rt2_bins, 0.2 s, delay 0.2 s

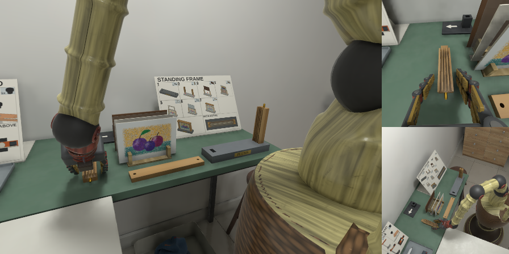R 625 234 812, 65 -23 -72, -35 -94 -1, 62. Base. Camera 16 414 1163, 66 -67 -35, -71 -71 3

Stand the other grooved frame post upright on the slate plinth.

0 128 128 128 128 128 128 197 128 128 128
